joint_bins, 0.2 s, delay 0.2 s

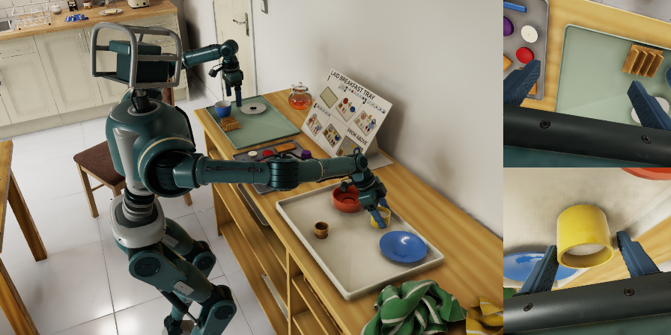R joints 94 36 -118 59 -105 60 -102, 661 -391 40, 36 -35 -87, 70 72 1, 72. L joints 103 66 -84 105 100 -105 41, 420 332 215, 0 0 -100, -1 100 0, 110. Torso joints 381. Base. Camera -81 -1291 976, 27 79 -55, 93 -36 -6

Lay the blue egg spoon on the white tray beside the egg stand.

131 129 129 130 129 130 127 166 128 128 128 128 128 128 128 255 128 128 128 128
